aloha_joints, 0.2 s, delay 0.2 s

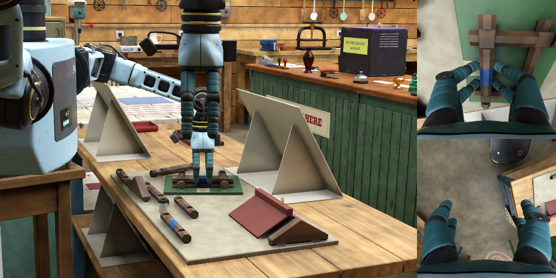R joints -8 132 29 115 -45 86 128, 377 -257 348, 0 0 -100, 0 100 0, 112, tips 19 -66 131, 19 66 131, -19 66 131, -19 -66 131. L joints 93 92 -111 93 -90 71 93, 378 527 51, 1 -3 -100, -4 100 -3, 21, tips 19 18 130, 19 -19 131, -19 -19 131, -19 18 131. Torso joints 673. Base. Camera 384 -1210 516, 1 98 -20, 100 0 1
[1.615, 1.609, -1.944, 1.629, -1.564, 1.232, 1.625, 0.19, 0.019, 0.018, 0.130, 0.019, -0.019, 0.131, -0.019, -0.019, 0.131, -0.019, 0.018, 0.131, -0.143, 2.309, 0.514, 2.008, -0.787, 1.502, 2.233, 1.00, 0.019, -0.066, 0.131, 0.019, 0.066, 0.131, -0.019, 0.066, 0.131, -0.019, -0.066, 0.131, 0.673, 0.000, 0.000, 0.000]

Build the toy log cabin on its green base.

[1.680, 1.693, -1.897, 1.577, -1.558, 1.348, 1.605, 0.30, 0.019, 0.025, 0.131, 0.019, -0.025, 0.131, -0.019, -0.025, 0.131, -0.019, 0.025, 0.131, -0.141, 2.311, 0.517, 2.004, -0.784, 1.507, 2.232, 1.00, 0.019, -0.066, 0.131, 0.019, 0.066, 0.131, -0.019, 0.066, 0.131, -0.019, -0.066, 0.131, 0.671, 0.000, 0.000, 0.000]
